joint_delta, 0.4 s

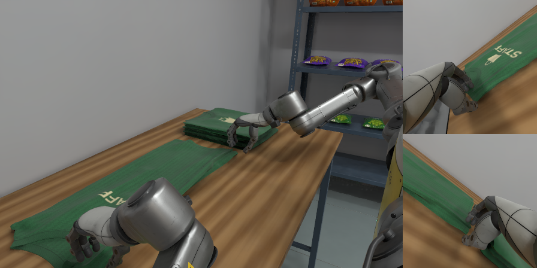R joints 50 96 -65 140 27 -54 86, 568 -346 49, 26 0 -96, 96 0 26, 35, tips 14 25 134, 25 76 135, 7 77 135, -11 77 131. L joints 37 72 -41 144 29 -81 75, 565 269 51, 27 0 -96, -96 0 -27, 34, tips 15 -26 134, 25 -76 135, 7 -76 135, -12 -77 132. Torso joints 524. Base. Camera 164 565 475, 49 -80 -36, -85 -52 0

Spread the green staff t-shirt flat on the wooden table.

R595514521501715457397507t499496500i500504500m500504500r500504500 L585523536493686453482507t499504500i500496500m500496500r500496500 B500500500
